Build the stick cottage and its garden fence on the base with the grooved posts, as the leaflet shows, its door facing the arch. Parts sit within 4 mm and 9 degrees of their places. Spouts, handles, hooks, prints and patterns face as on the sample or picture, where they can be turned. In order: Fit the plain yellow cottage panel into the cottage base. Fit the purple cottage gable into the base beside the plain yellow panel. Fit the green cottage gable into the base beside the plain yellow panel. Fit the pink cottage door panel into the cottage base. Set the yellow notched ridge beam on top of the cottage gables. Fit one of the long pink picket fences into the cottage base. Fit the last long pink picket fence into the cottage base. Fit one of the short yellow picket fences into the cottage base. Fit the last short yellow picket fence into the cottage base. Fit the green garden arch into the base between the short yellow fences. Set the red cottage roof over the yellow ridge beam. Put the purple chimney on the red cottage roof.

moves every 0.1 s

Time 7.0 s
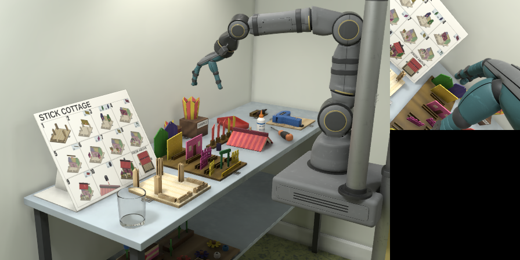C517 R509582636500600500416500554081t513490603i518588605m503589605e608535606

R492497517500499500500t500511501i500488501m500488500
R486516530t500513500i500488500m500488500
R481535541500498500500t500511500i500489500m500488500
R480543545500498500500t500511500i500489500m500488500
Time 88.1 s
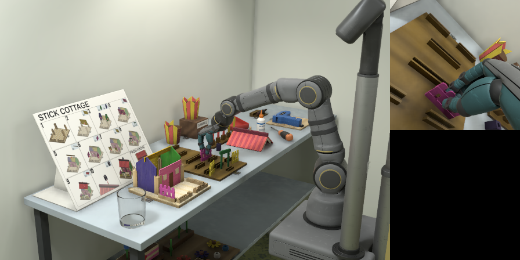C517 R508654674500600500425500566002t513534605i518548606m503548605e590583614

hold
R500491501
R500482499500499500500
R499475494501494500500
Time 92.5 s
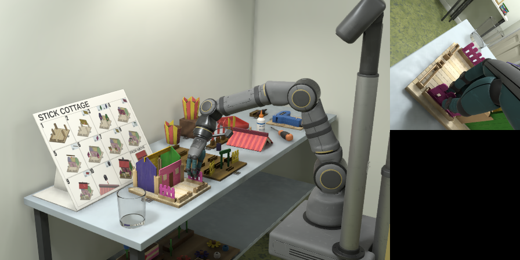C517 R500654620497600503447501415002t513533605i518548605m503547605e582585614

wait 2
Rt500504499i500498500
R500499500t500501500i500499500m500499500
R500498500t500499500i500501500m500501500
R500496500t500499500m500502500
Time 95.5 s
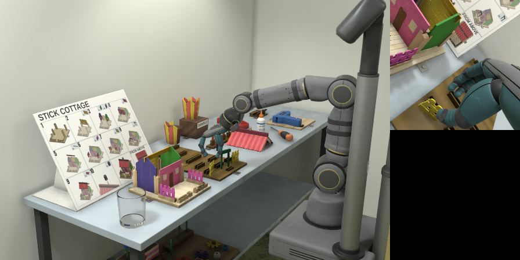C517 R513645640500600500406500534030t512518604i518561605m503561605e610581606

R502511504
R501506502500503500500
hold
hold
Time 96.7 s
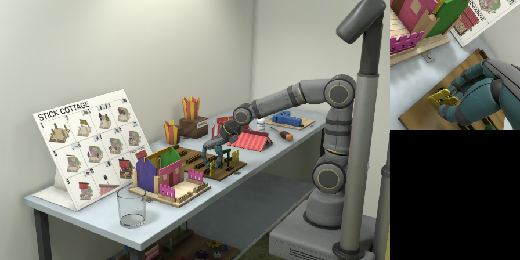C517 R514654641500600500407500538016t513524604i518553605m503551605e608580606

R500500501t500503500i500496500m500495500
Rt500503500i500496500m500495500
Rt500503500i500495500m500494499
Rt500503500i500495500m500494499
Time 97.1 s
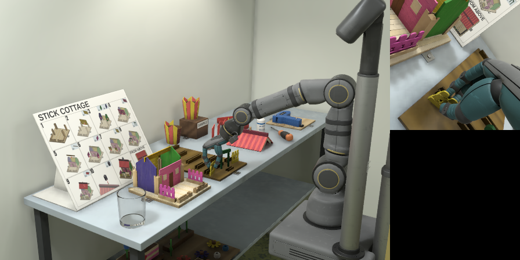C517 R514654641500600500407500538007t513527604i518548605m503545605e608580606

Rt500504500i500495500m500496500
Ri500495500
Rt500504500i500496500
Rt500502499i500498499m500499499
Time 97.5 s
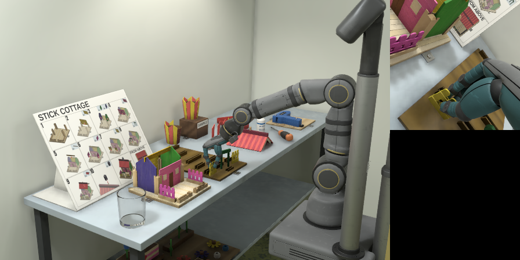C517 R514654641500600500407500538002t513529605i518545606m503543606e608580606

Rt500504499i500498498
Rt500506498i500496498m500497499
hold
Rt500505499
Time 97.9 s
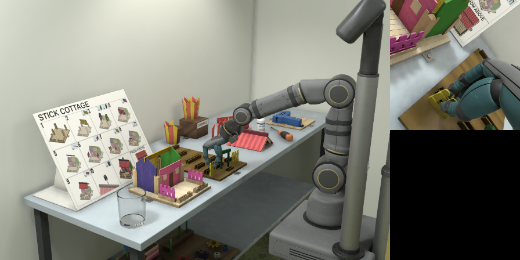C517 R514654641500600500407500538001t513529604i518544605m503542605e608580606

hold
hold
R500493501
R500484500
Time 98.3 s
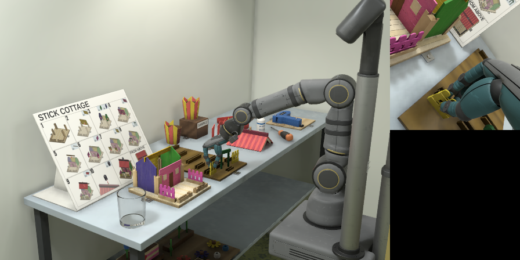C517 R514653641500600500407500538001t513529605i518544605m503542606e608580606

R498469497500501500500
R495460491
R489461477500503500500
R482469462500505500500
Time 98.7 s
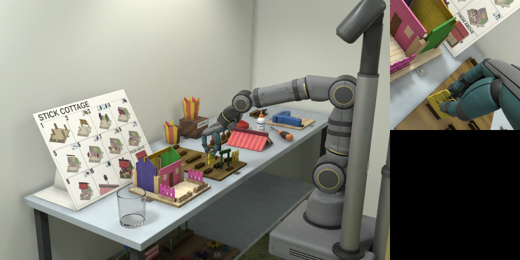C517 R512641636500600500408500540001t513529605i518544605m503542606e610581605

R477482450500506499500
R474491445500507499500
R474496444500507500500
R474498443500507501500
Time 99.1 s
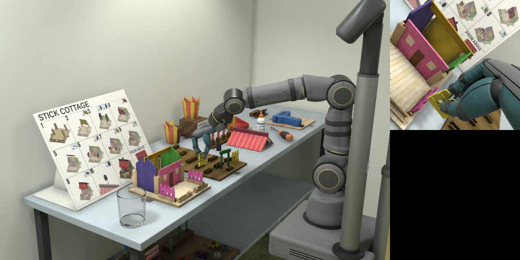C517 R504637617501600501412500547001t513529605i518544605m503542606e607580604

R474498443499507501500
R473499443499507500500
R474501445499507500500
R476505448500506500500
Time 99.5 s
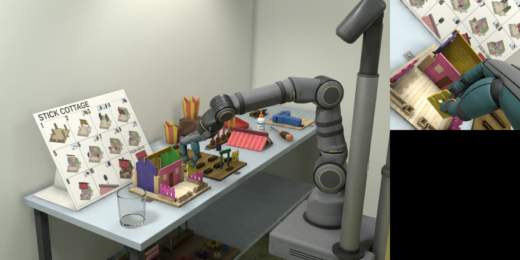C517 R495637598501600500416501554001t513529605i518544605m503542606e596581606

R481515458500505501500
R486524470500504501500
R492527484
R497523493
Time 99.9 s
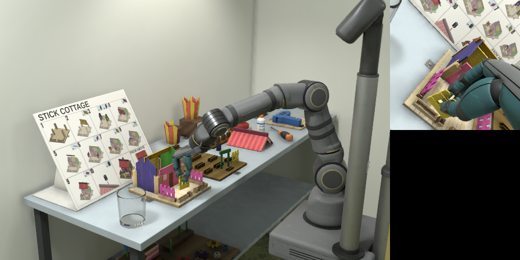C517 R491644587500600500418500558001t513529605i518544605m503542606e585584606

R499514499
Rt501506499
hold
hold
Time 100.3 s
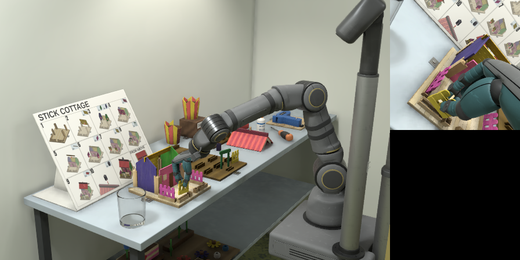C517 R491647587500600500418500558001t513529605i518544605m503542606e584584605

hold
hold
hold
R500500501500496499500
R499501501501491498500
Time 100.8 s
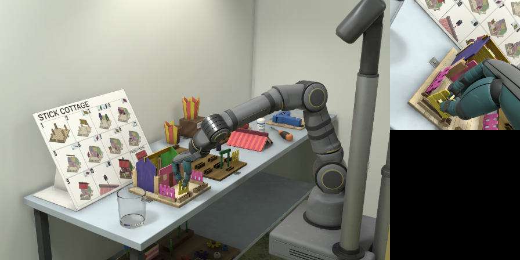C517 R491647587500600500417500556001t513529605i518544605m503542606e584584606

R498501502502487497500
R497501502502487497500
R498501502501491498500
R499502501
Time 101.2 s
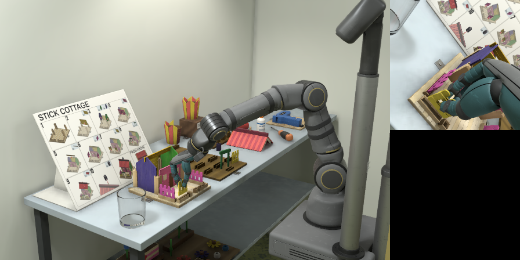C517 R490648587503600503410502544001t513529605i518544605m503542606e584584606

R500503501
R500503501
R500506501
R501508501
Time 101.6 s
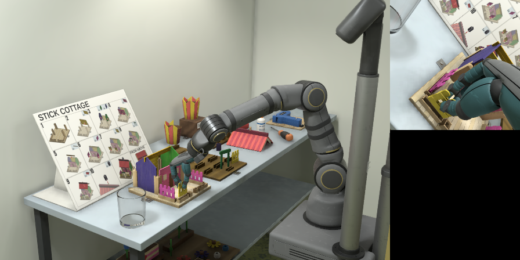C517 R490649587503600503410502544001t513529605i518544605m503542606e584584606

R501510501
R500510501
R500509501
R500507501
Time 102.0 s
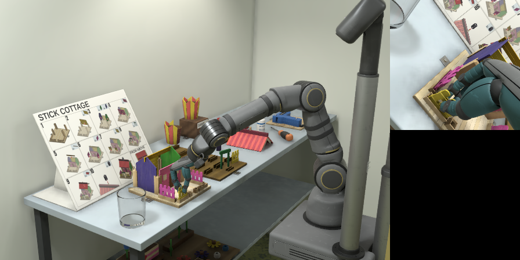C517 R490653587503600503410502544001t513529605i518544605m503542606e583585606

R500504500
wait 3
Rt500504498i499498499
R500499501t500501500i500499500m500499500
R500498501t500499500i500501500m500501500
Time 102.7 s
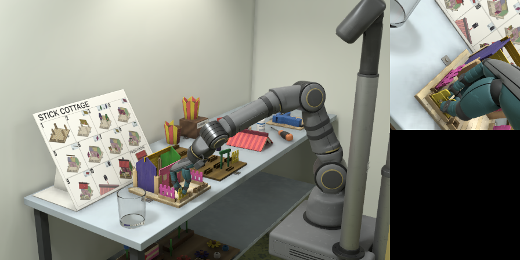C517 R490653587503600503410502544002t513529605i518544605m503542606e583585606

R500496501t500499500i500501500m500502500
R501490501t500498500i500502500m500502500
R501482503t500498500i500503500m500503500
R505470510t500495500i500507500m500507500
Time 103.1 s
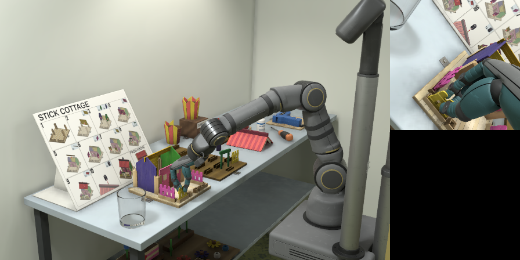C517 R490651587503600503410502544006t513527605i518546605m503544606e584584606

R511463520500501500500t500491500i500512500m500514500
R520468534500503500500t500490500i500513500m500515500
R527479546500504500500t500494500
R531491554499505500500
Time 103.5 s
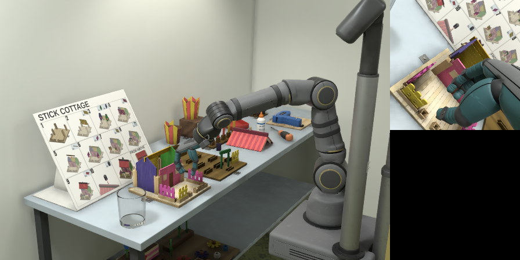C517 R495640597503600503411502546029t513518605i518559605m503559606e593582606

R533496557499505501500
R534500558499505501500
R534500558500505501500
R533500558500505500500
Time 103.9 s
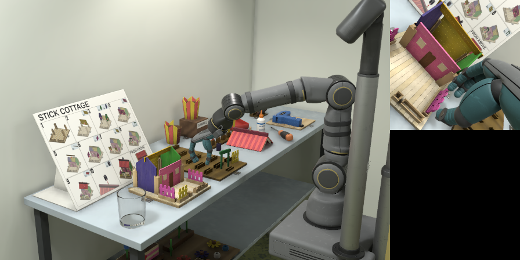C517 R506640616502600501414501551031t513517605i518560605m503561606e607581603

R533500558500505500500
R533500558500504500500
R533500558500505500500
R533500557500505500500
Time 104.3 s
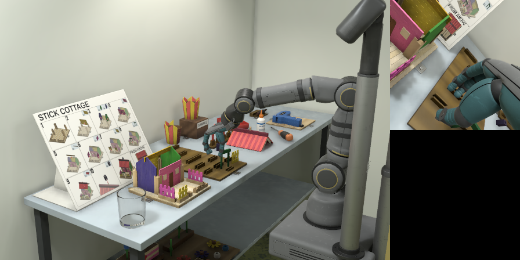C517 R517640636501600501417501556031t513517605i518560605m503561606e614581601

R533500557499505500500
R534500557499504501500
R533501557500504501500
R530507552500504501500
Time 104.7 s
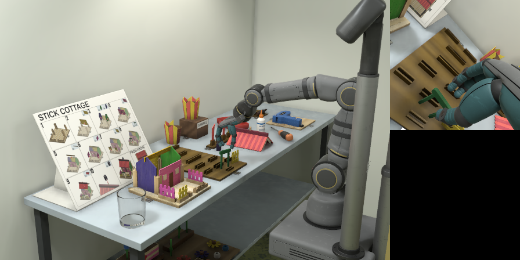C517 R528640656500600500420500560031t513517605i518560605m503561606e616581602

R525514544500504500500
R517519529
R509519516
R503514505
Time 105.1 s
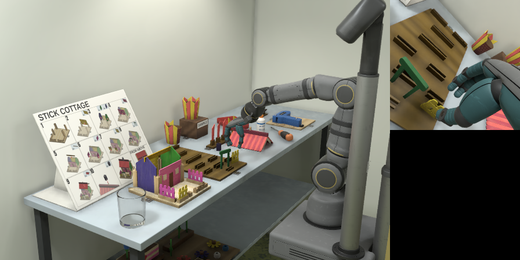C517 R534645667500600499422501563031t513517605i518560605m503561606e615581604

hold
hold
hold
R499508501500501500500t500506500i500497500m501496500
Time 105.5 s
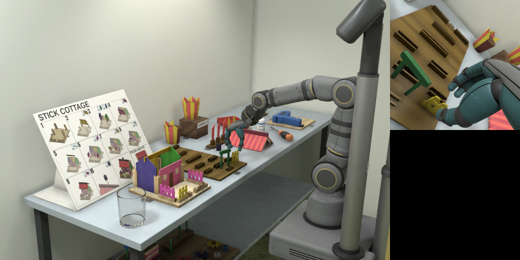C517 R534647668500600500422500563031t513517605i518560605m503561606e614581604

R499516501t500508499i500495500m501494499
R499521500t500508499
R500518500t500506500i500495500m500494500
R500511500i500495500m500495500
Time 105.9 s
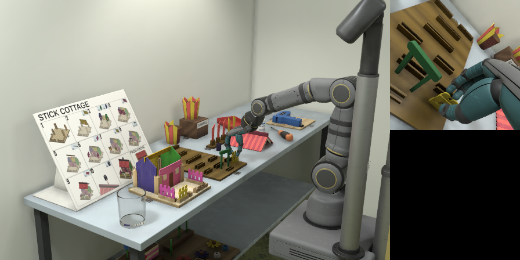C517 R534653668500600500423500563016t513526605i518555605m504554605e613581605

Rt500503500i500495500
Rt500505500i500495500m500495500
Rt500505500i500495500m500495500
Rt500505500i500495500m500495500
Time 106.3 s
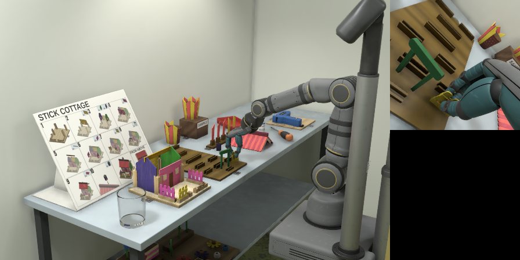C517 R534654668500600500423500563006t513530605i518549606m504548605e612581605

Rt500505500i500494500m500495500
Rt499505500i500494500m500495500
Rt500502499i499498499m500499499
Rt500506498i499497498
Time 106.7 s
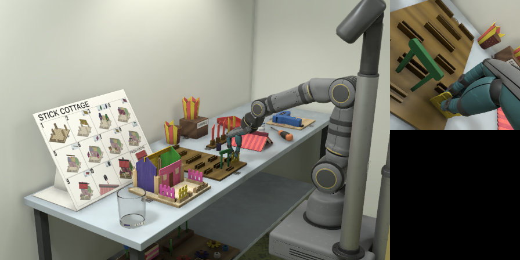C517 R534653668500600500423500563002t513531605i518546606m504545606e612581605

hold
Rt501508498i500496499m500497500
Rm500496499
hold
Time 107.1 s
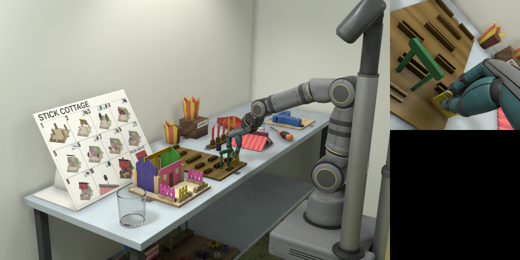C517 R534654668500600500423500563001t513532605i518546606m504546606e612581605

R500499501
R500492501
R500482501
R500465500
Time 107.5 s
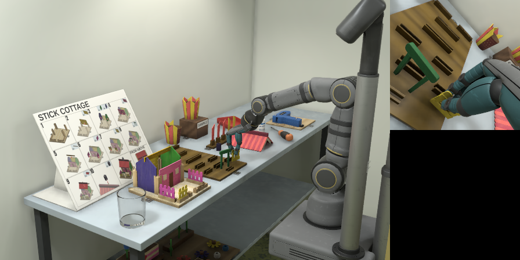C517 R534650668500600500423500563001t513532605i518546606m503546606e613581605

R499451500
R497441495
R493440489
R485456473500499500500
